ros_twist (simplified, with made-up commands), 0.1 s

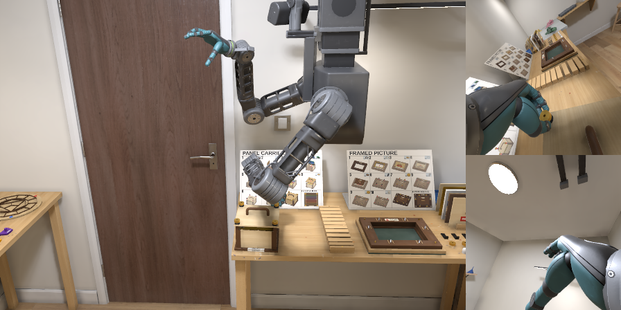R 503 91 834, 53 77 -34, 48 6 88, 96, tips 15 -12 123, 21 106 124, 4 106 125, -13 107 122. L 225 -56 146, 1 -1 -100, 94 34 1, 16, tips 15 -32 124, 24 -64 125, 6 -62 125, -11 -43 56. Base. Camera 210 1598 992, 11 -93 -35, -99 -11 -3

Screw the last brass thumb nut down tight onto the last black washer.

right_twist: {linear: {x: 0.000, y: 0.000, z: 0.000}, angular: {x: 0.00, y: 0.00, z: 0.00}}
right_gripper: {position: 0.096}
right_thumb: {thumb_x: 0.000, thumb_y: 0.000, thumb_z: 0.000}
right_index: {index_x: 0.000, index_y: 0.000, index_z: 0.000}
right_middle: {middle_x: 0.000, middle_y: 0.000, middle_z: 0.000}
right_ring: {ring_x: 0.000, ring_y: 0.000, ring_z: 0.000}
left_twist: {linear: {x: 0.000, y: 0.000, z: 0.000}, angular: {x: 0.00, y: 0.04, z: -2.12}}
left_gripper: {position: 0.001}
left_thumb: {thumb_x: 0.000, thumb_y: 0.000, thumb_z: 0.000}
left_index: {index_x: -0.008, index_y: 0.011, index_z: 0.001}
left_middle: {middle_x: -0.009, middle_y: 0.012, middle_z: -0.001}
left_ring: {ring_x: 0.000, ring_y: 0.000, ring_z: 0.000}
cmd_vel: {linear: {x: 0.000, y: 0.000}, angular: {z: 0.00}}
